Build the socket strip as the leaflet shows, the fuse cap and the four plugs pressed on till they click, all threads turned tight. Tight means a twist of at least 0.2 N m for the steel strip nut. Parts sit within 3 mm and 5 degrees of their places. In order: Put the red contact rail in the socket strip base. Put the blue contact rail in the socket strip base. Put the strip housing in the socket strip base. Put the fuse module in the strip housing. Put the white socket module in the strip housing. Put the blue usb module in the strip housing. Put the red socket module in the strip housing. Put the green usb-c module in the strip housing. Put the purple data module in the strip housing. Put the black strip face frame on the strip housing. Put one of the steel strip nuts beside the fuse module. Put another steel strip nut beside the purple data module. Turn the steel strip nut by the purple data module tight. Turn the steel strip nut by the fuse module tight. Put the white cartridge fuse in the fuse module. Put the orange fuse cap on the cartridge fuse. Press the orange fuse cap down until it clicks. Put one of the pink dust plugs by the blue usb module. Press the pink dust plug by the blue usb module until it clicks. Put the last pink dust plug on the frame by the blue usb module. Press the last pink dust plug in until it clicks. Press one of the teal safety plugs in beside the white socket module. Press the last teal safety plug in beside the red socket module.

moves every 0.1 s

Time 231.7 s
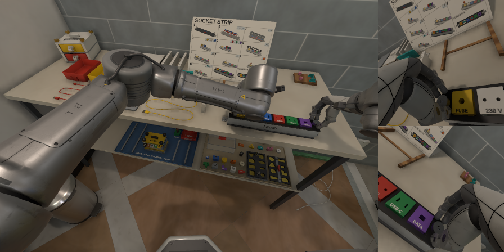C548 R623613356500600499515501599028t515529634i525572636m507573635r489543572e651531253 L545613374500600500526500403025t515468634i525428635m507428635r489457572e463551332

Lt500499500
hold
Lt500499500
R502498502 L496499496
R510497509 L488497485t500499500e491496503
R510496513501500500500 L490496480t500500499
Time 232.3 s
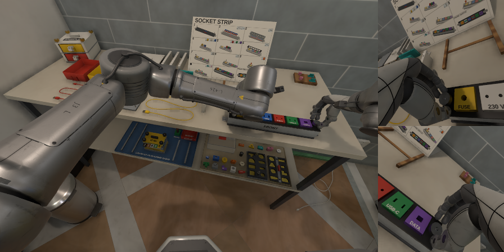C548 R625612358500600499515501599032t514524635i525572636m507573635r489543572e651532254 L543612371500600500526501404026t515469634i526425636m507428635r489457572e461549333

R491497511 L516497492t500502500
R473498502t502510499 L534498509i499508499
R473498483t503517498 L519499523i499511498
R489499470t503517498 L492499527t500501501i500503500m500507498
R516499474t501508499 L471499514i500499500e477499507
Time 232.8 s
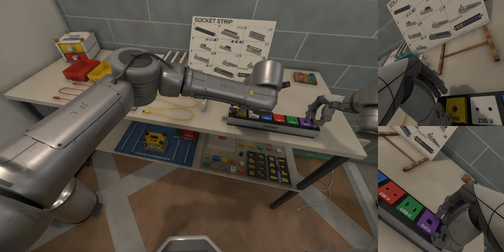C548 R617611355500600501515499599029t516532633i526579637m507575636r489543572e650530253 L548611377499600499526499403040t513484635i525429635m507427636r489457572e467549332

R534501491t500499500 L467500496501499499500t503485498e471498508
R526501514t499495501i499488498m499490498 L481500475t503482498e480498504
R505500528i499489498m500496499 L504499468t503485497
R482500523i500497499m500499500 L529500485t500498500
R469500506t500501500i500501500m500501500 L537501507t499503501
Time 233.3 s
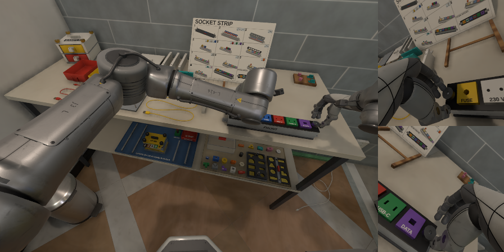C548 R625613360501600499515500599037t513518635i525570635m507572635r489543572e651535256 L545613370500600501527501404028t516467633i525419636m506426636r489457572e463550333

R469499484t502512498 L518500523t499505501i500510499m500501500
R488498469t503515498i500502501 L491499527i500503500m501508498
R516499474t501507498 L471500514m500502499e477500507
R534501491t500501500 L467500495t503485499i500499500e468499508
R527501514t500498501i499488498m499490498 L482499475t503482498e479499504
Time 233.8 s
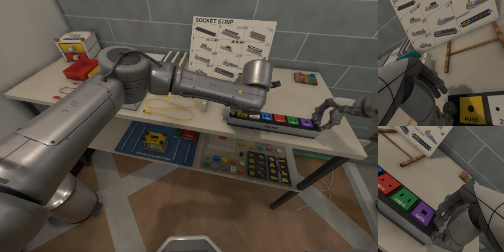C549 R625611353500600501514499599030t516532633i527580637m507576636r489543572e651526249 L541612377500600500527500404035t514479635i525428636m507428635r489457572e460549333

R506499529t499497501i498489497m500496499 L504498468t503485498e502500500
R482500523i500497499m500499500e503531523 L529500485t500498500e531502494
R469500505t500501500i500501500m500501500 L537500507t499503500e542504489
R469498483t502512499i500503501 L518498523i500510499m501502500e524501493
R486499470t503515498 L490499527t499503500i500503499m501508498e499502501
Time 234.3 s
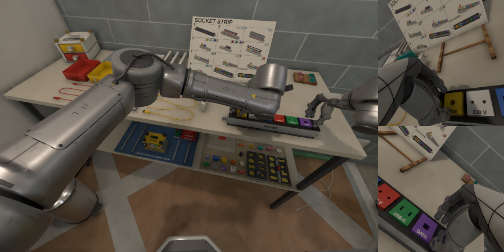C548 R618612358500600500515500599030t514526635i525572635m507573635r489543572e651534255 L549611374499600499527500404034t514477635i525427636m507426635r489457572e468549331

R516498475t501507499 L470499515e477499507
R535501491t500501500i500492499 L467500496t503485499i500499500m500501500
R527502514t500498500i499488498m499491498 L482500475t503482498m500499500
R506501529i499490498 L504500468t503485498
R482500523t500498500i499497499m500499500 L529499485t500498499
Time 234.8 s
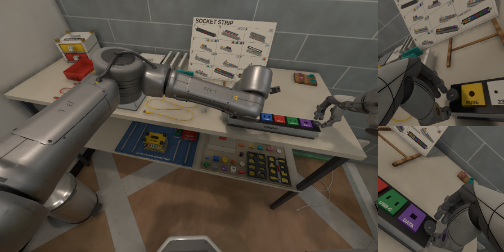C548 R628612357500600500515500599026t515530634i526572635m507573635r489543572e652532254 L541612372500600500527500404026t515469634i526427635m507428635r489457572e460550334

R469499505i500501500 L537499507t499503500
R469498483t502512499i500502501 L518499522t499505501i500509499e524500493
R487498470t503515499 L490499527m500509498e499499501
R516499475t501507499 L470499515i500501500m500503500e477499507
R535501491t500501500 L467500496t502485499m500500501
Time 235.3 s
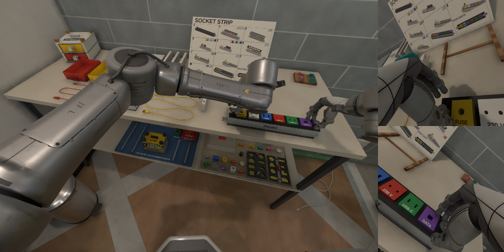C548 R620611353501600501514499599034t515531634i527582637m508581637r489543572e651528251 L544612378500600499527499404040t513484635i526428636m507428635r489457572e464549332

R528502514t500498500i498488498m499491498 L481500475t503482498i500499500m500499500
R506501529t499497500i498489497 L503500468t503485498
R482500523i500497499 L529499485t500498500
R469499505t500501500i500501500m500501500 L538499507t499503500e543499489
R469499483t502512499i500503501 L518499523t499505501i500510499m500502500
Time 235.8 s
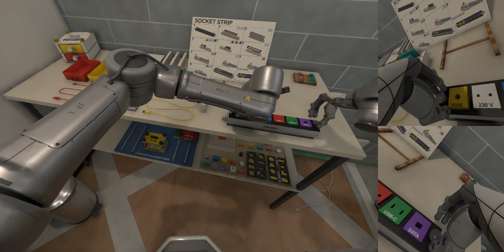C548 R621612360500600500515500599038t513517635i525571635m507572635r489543572e651535256 L549612372499600500527500404030t515469634i526425636m506420637r489457572e468549331

R487498470t503515499 L490499527i500503499m500509498
R516498475 L470500515m500503500
R532502489t500501500i500492499 L469500500t503486498i500499500m500501500
R516504504t500498500i499490498m498490498 L492501490t503483497m500499500
R495505514 L512502487t503483497
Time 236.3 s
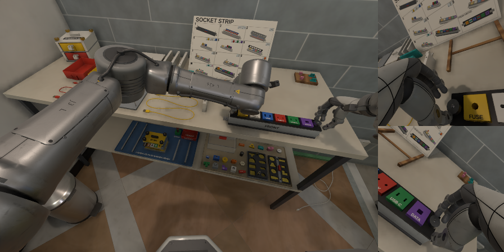C548 R625610354500600501514499599028t515531634i527576636m507573635r489543572e651527250 L542611376500600500527500404032t514475634i526427635m507428635r489457572e462549333

R493505511t500498500i499493499m500499500 L514501492t502488498
Ri500498500 L505500498
Ri500501500
Ri500502500 Lt501495499
R498498499 Lt501496499
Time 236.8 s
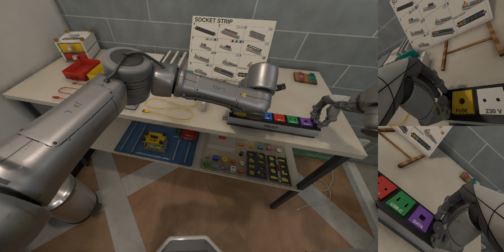C548 R623612356500600500515500599027t515528634i525571635m507572635r489543572e651531253 L545612374500600500527500404025t516468634i526427635m507427635r489457572e463550333

L498499500t501497499
Rt500501500m500499500 Lt500499500i500502500m500501500
Rt501505500i500497500m500496500 Lt500502501i500505500m500505500
Rt500501500m500495500 Li500505500
Rt500499500i500497500m500495500 Lt500501500i500506500m500505500
